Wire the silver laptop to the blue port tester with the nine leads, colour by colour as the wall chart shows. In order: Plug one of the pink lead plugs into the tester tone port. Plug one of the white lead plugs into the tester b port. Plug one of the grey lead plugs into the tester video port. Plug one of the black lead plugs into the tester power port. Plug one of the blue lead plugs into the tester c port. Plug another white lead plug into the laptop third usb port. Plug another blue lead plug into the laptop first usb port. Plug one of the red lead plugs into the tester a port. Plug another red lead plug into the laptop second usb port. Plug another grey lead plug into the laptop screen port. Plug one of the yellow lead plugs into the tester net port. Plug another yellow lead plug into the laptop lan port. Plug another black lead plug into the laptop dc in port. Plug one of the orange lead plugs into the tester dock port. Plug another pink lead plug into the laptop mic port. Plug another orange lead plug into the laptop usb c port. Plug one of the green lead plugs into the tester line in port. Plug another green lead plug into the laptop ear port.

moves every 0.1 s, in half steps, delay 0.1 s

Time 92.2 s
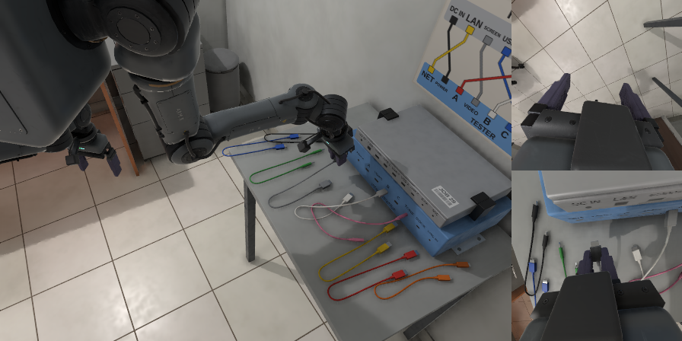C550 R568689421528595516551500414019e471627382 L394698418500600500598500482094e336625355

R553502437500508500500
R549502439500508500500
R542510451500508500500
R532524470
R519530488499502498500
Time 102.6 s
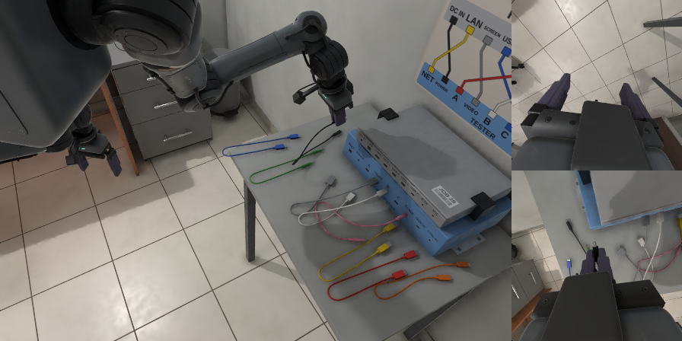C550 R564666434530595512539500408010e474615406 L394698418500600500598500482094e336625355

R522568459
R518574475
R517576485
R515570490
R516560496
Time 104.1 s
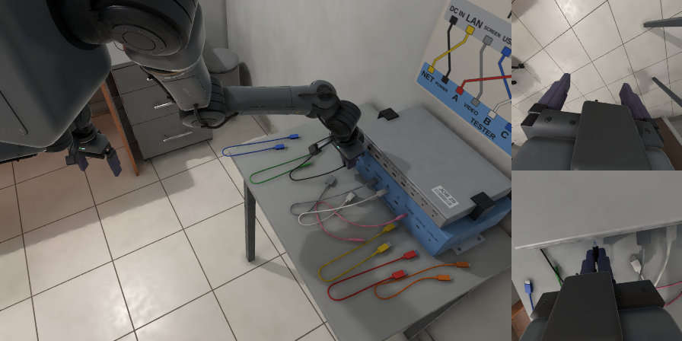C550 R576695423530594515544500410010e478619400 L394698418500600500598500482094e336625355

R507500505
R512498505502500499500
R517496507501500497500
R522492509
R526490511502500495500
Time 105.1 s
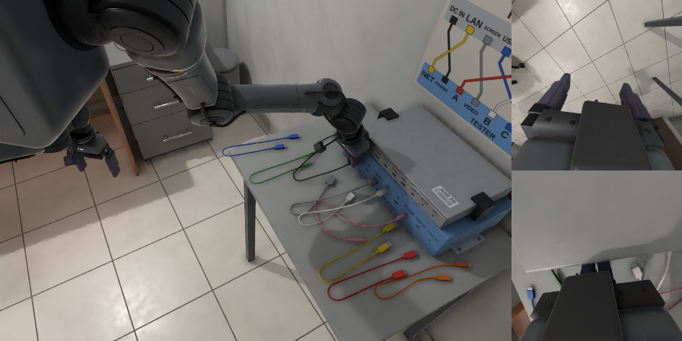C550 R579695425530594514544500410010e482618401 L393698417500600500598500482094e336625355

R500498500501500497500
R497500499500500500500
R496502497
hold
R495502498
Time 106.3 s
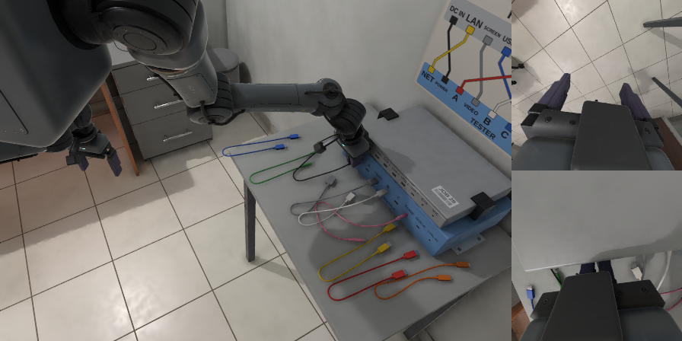C550 R579696425530594515544500410018e481618401 L394698418500600500598500482094e336625355

hold
R502498499e499510485
Re499524458
Re498530440
Re503530436
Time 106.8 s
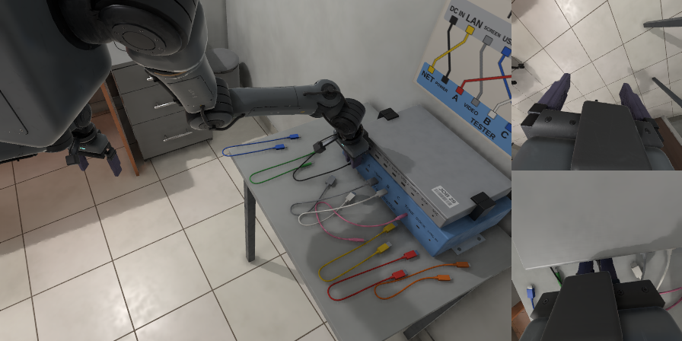C550 R579695425530594514544500410018e481620397 L394698418500600500598500482094e336625355

Re505526436
R498500501e508522437
R498500501e511518438
Re514514443
Re517512446
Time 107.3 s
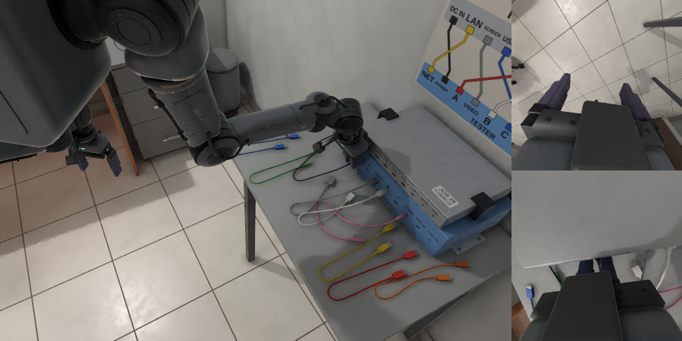C550 R579695425530594514544499410018e484627379 L394698418500600500598500482094e336625355

Re520508447
Re522504451
R500500500e524502456
R497488499e513502469
R495470498e498502483
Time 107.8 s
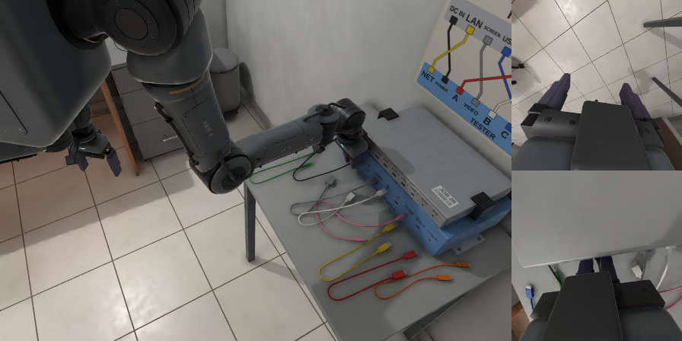C550 R578696425530594514544499410018e490629365 L394698418500600500598500482094e336625355

R493462499
R494462497
R485472501500502500500
R470486511
R446492521500504500500
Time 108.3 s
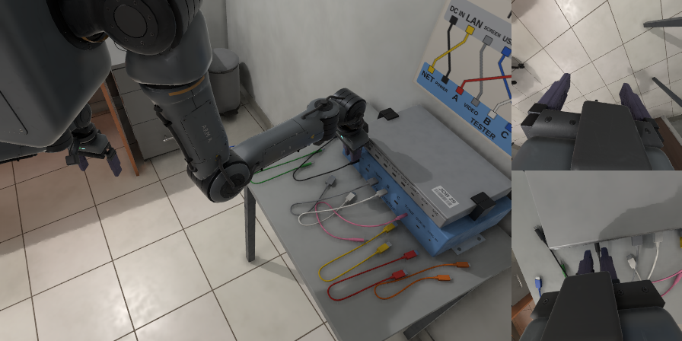C550 R576687424530594514544500410018e488629361 L394698418500600500598500482094e336625355

R426492527500508500500
R415492531500508500500
R411490532498508501500
R412490534499510503500
R410490535501510502500
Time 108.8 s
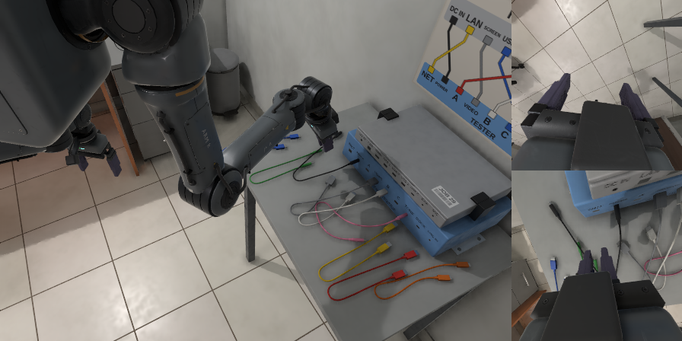C550 R556684432531594512538499407018e486630352 L394698418500600500598500482094e336625355

R407490534500508500500
R409490533500508500500
R413492532501508502500
R415490532499508503500
R424492528498506501500
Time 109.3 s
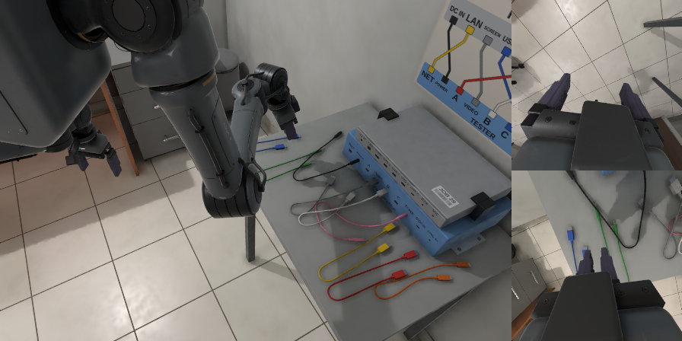C550 R530681441532594510529500404018e497627349 L394698418500600500598500482094e336625355

R442494523500504500500
R461496516501504502500
R475496508
R487498505
R496498505
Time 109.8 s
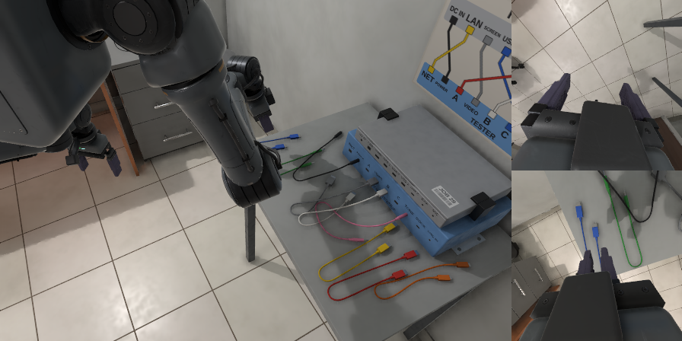C550 R515680446531595508525500403018e505625355 L394698418500600500598500482094e336625355

hold
hold
hold
R513514503500502500507
R528528506
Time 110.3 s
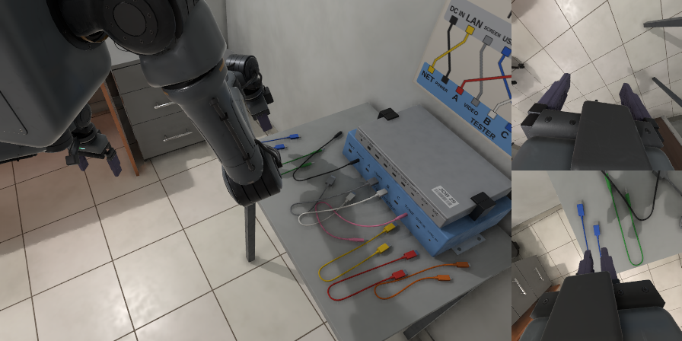C550 R515680447531595508525500403018e505625356 L394698418500600500598500482094e336625355

R539542509500504500500
R547556512
R538564508500502500500
R520566503
R507558501
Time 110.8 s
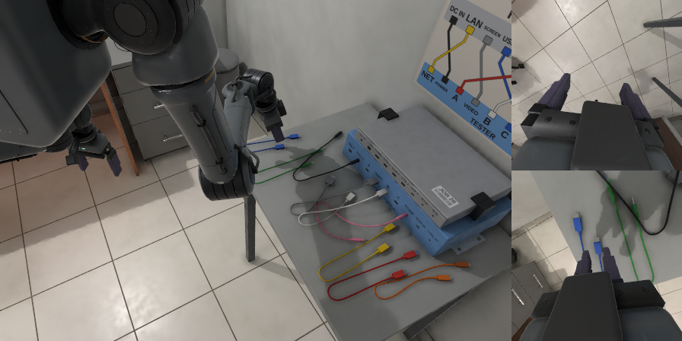C550 R525694449531595507522500402025e493629359 L394698418500600500598500482094e336625355

R503544501
R501530502
R501520502
R500510500
hold
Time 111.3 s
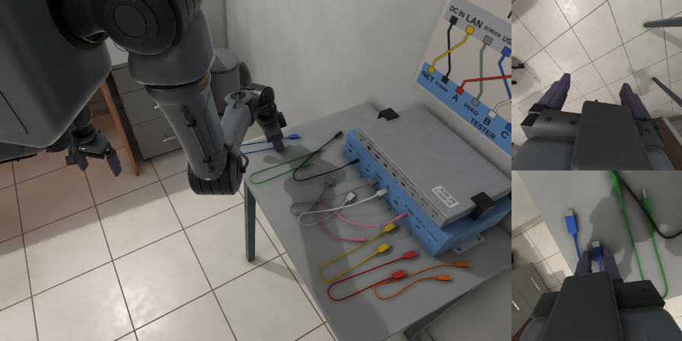C550 R526704449531595507522500403024e487630362 L394698418500600500598500482094e336625355

hold
hold
hold
R500502500500500500475
hold
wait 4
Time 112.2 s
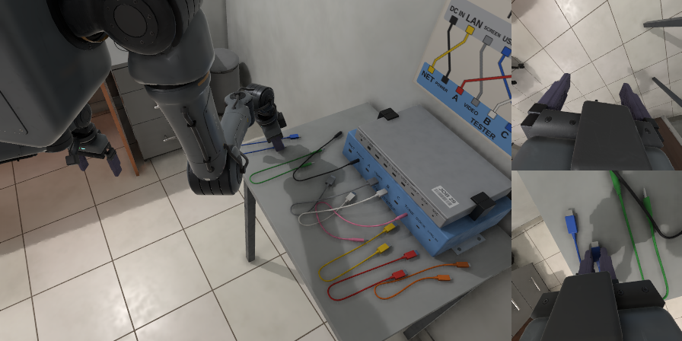C550 R526704449531595507522500403015e487630362 L394698418500600500598500482094e336625355

R499492498
R499474498
R500450500
R503426501
R507418496
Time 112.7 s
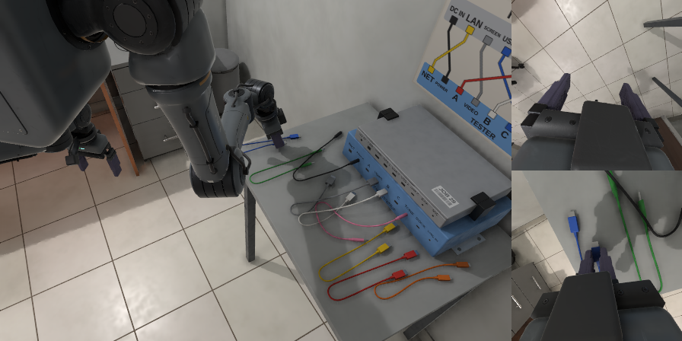C550 R525698449531595507522500403015e490629361 L394698418500600500598500482094e336625355

R517422485
R534440466498498501500
R554468447498494501500
R565488435500492500500
R568498431501492497500
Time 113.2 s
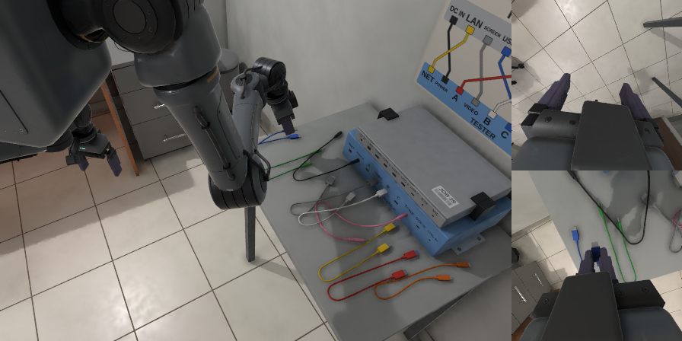C550 R533680442531595508525500403015e498628352 L394698418500600500598500482094e336625355

R571500432499494498500
R571498432500494500500
R571498432500494500500
R570502430499494498500
R572500431499492498500
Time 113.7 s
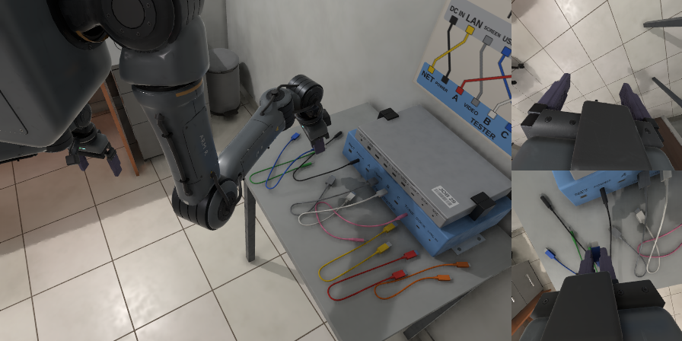C550 R553680422530595510531500405015e483630346 L394698418500600500598500482094e336625355

R572498431499492498500
R572498429499494498500
R572500429500494500500
R570500430500494500500
R568500431500494500500
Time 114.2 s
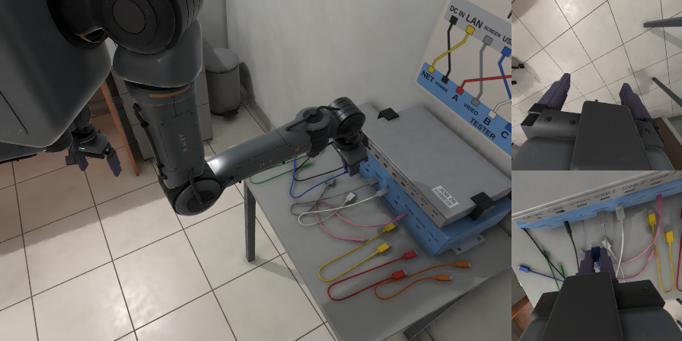C550 R573680403530595512538500408015e476631356 L394698418500600500598500482094e336625355

R566500432499494498500
R561500439499494498500
R548512453
R530534471500498500500
R517550485
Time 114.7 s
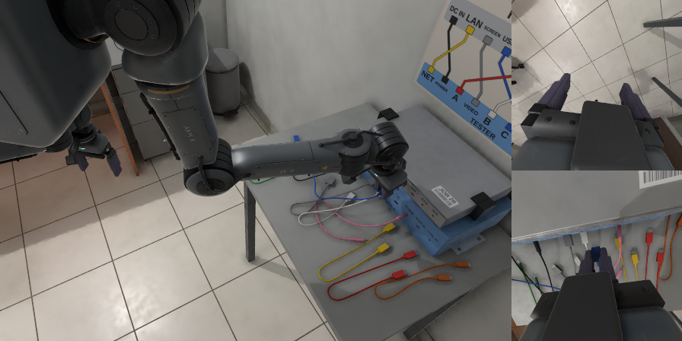C550 R590681386529595514543500410015e485630365 L394698418500600500598500482094e336625355

R510554497
R507546501e513500486
R505530502
R503516501
hold
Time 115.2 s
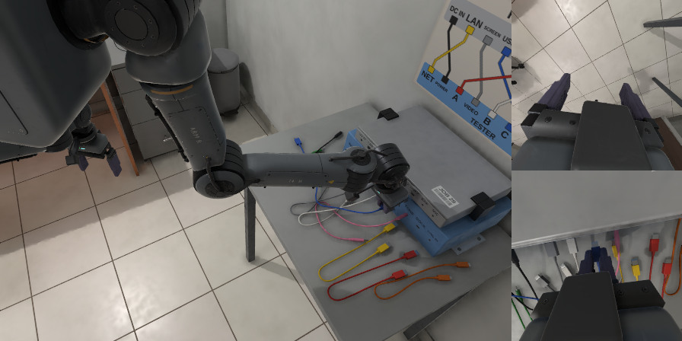C550 R593694385529595514544500410015e489629363 L394698418500600500598500482094e336625355

R501502502
hold
hold
hold
R504500503
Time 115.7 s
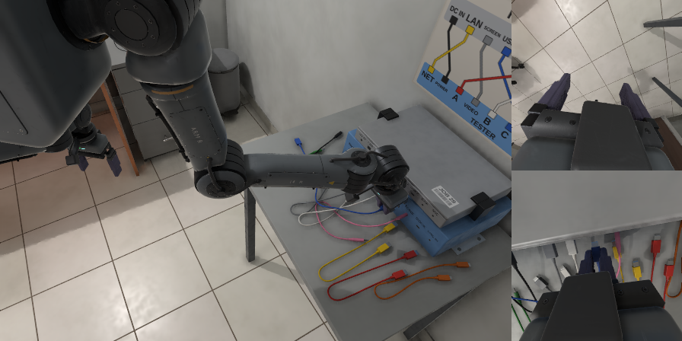C550 R593695385529595514544500410015e489629363 L394698418500600500598500482094e336625355

R510500506
R512500505
R509498504
R512498505501500497500
R516496510
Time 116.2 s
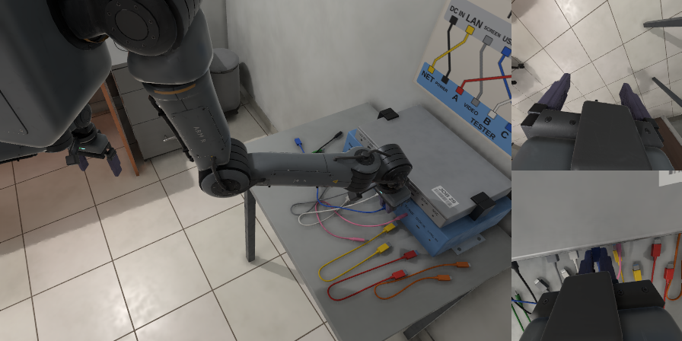C550 R596695386529595514544500410015e491629363 L394698418500600500598500482094e336625355

R522492511503498496500
R524490512502498495500
R527488513
R530486514503500492500
R523486510
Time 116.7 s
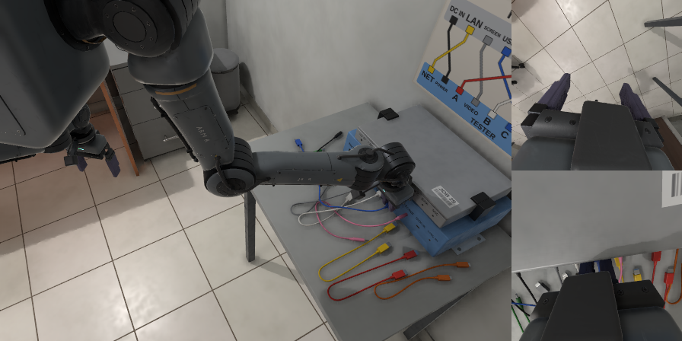C550 R598695388529595514544499410015e495628364 L393698417500600500598500482094e336625355

R522488509
R511492503503500496500
R499498498500500500500
R496500497
R496500497500500500500
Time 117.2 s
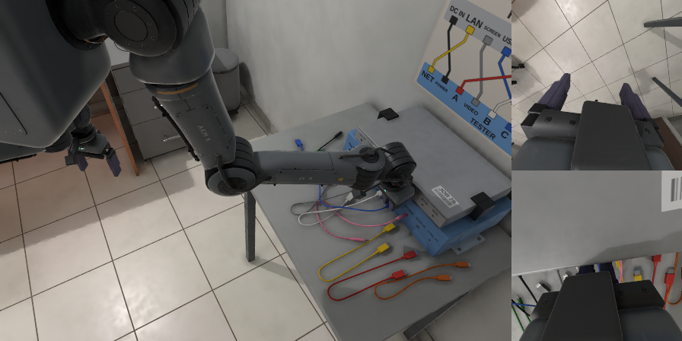C550 R598695388529595514544500410015e494628364 L394698418500600500598500482094e336625355

R496500497
hold
hold
R494502497501500502510
R494502497501500502508
R494500497498500501500
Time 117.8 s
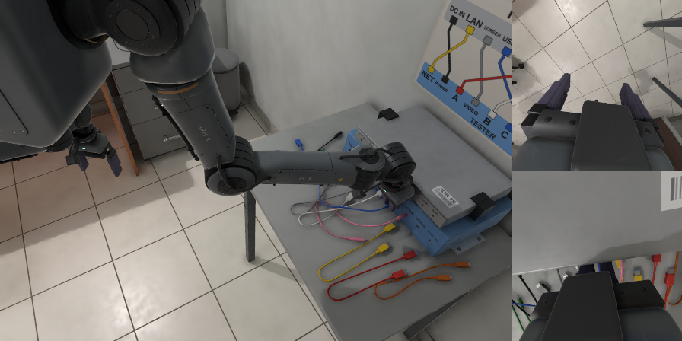C550 R598695388529594515544500410015e494628364 L394698418500600500598500482094e336625355

hold
R499502498
hold
R500490500
R495474498
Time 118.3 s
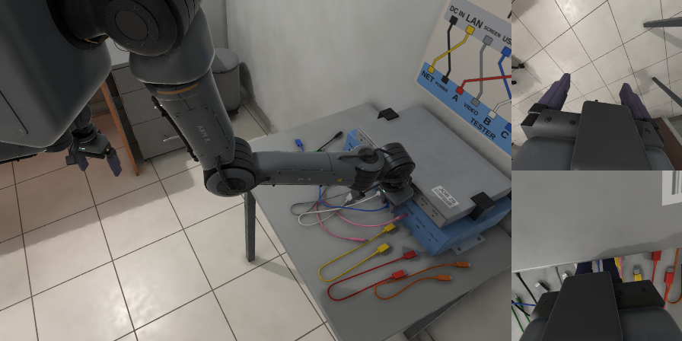C550 R597695387529595514544500410023e494628363 L394698418500600500598500482094e336625355

R494466497
R494464497
R487470500501498502500
R476480506499492503500
R459486512496486505500
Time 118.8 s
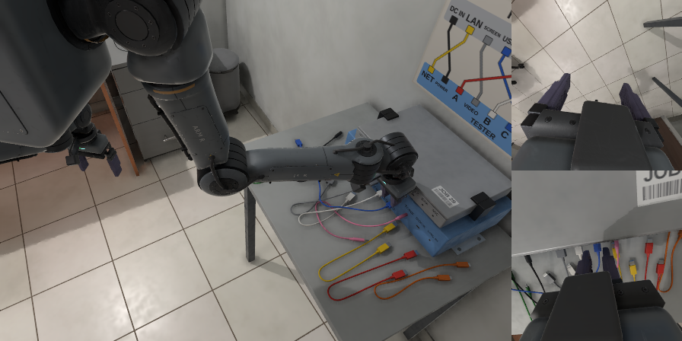C550 R595686387528595515545500411023e490629364 L394698418500600500598500482094e336625355

R437486517493480508500
R425484521494476510500
R421482521494476510500
R429484519494478510500
R442488514496480509500
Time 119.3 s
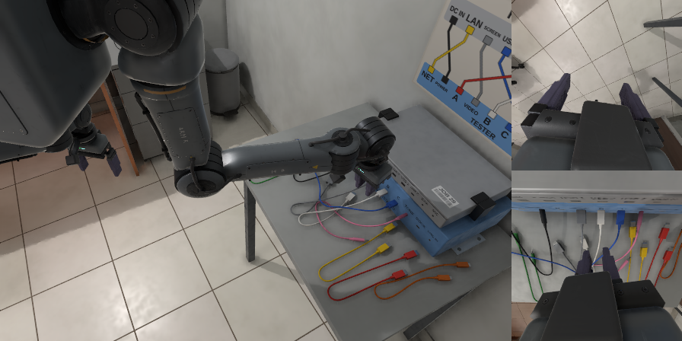C550 R576681392518597513562499422023e479630364 L394698418500600500598500482094e336625355

R458490510497486506500
R475494508497492504500
R487498505499496503500
hold
R498500501
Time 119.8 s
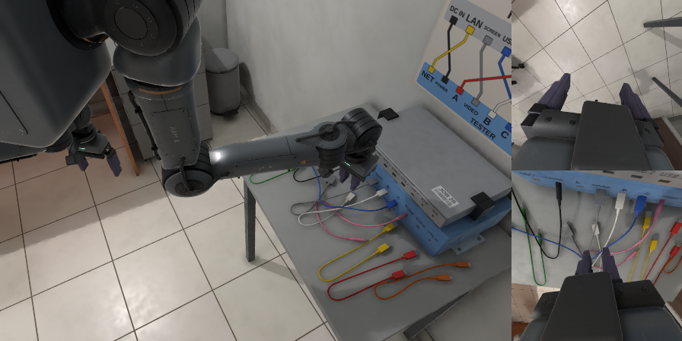C550 R567680394513598513570500428023e473630364 L394698418500600500598500482094e336625355

hold
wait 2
R503506501501504497477
R507512501503510494500
R512522501506516490500
R515528503510520488500
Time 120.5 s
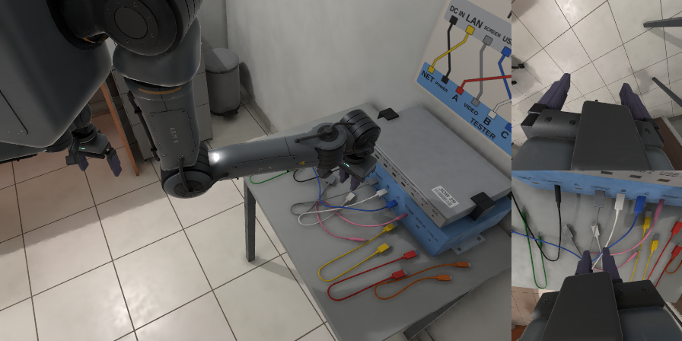C550 R568681394515598513567500426023e473630363 L394698418500600500598500482094e336625355

R515528503510522488500
R515526503509522486500
R512520501507518487500
R507518501505512493500
R509530504503506496500
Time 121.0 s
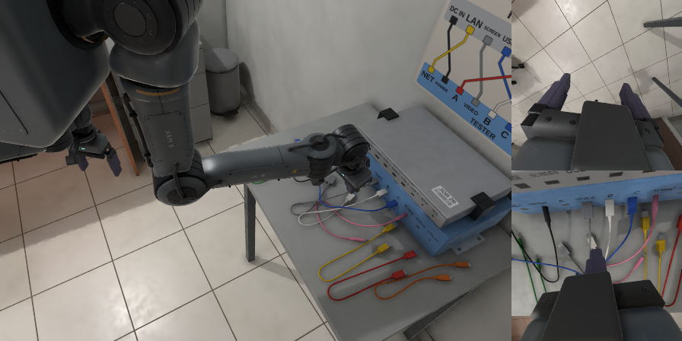C550 R572688395529594517551499414000e470630359 L394698418500600500598500482094e336625355

R513540507
R512544505
R510542506
R506532503
R504520503
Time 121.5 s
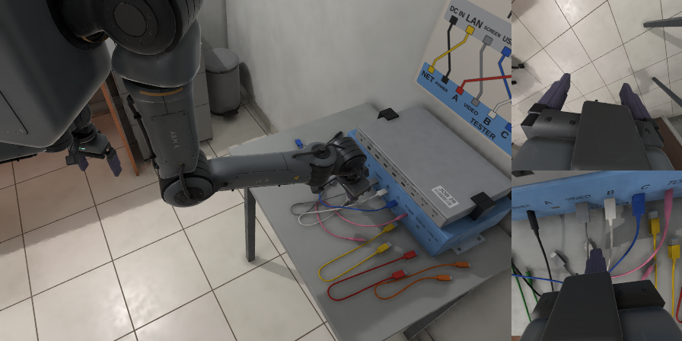C550 R575699396531594517549500413000e473631359 L394698418500600500598500482094e336625355

R503508501
R500502500
R500500500
hold
hold
R500500500500500500523
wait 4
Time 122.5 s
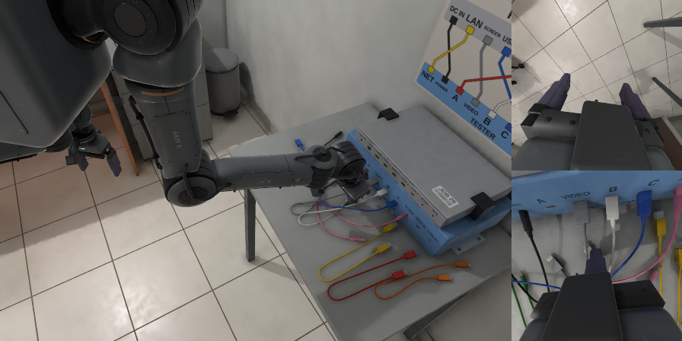C550 R575701396531593517549500413000e474631359 L394698418500600500598500482094e336625355

hold
hold
hold
R498500501500496500500
R497500504500490500500
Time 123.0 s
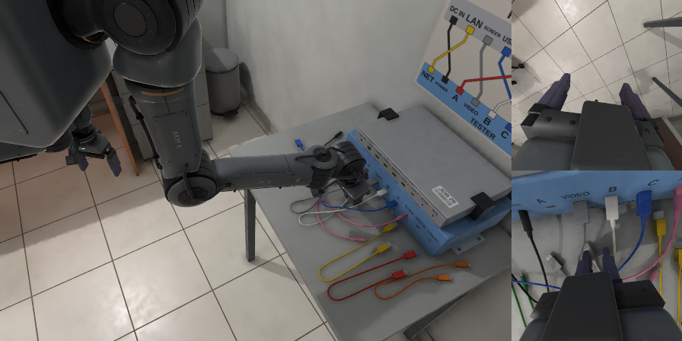C550 R575701396531593517549500413023e474631359 L394698418500600500598500482094e336625355

R496500505500482500500
R493500508500474500500
R493500508500472500500
R495500507500474500500
R496500505501480502500
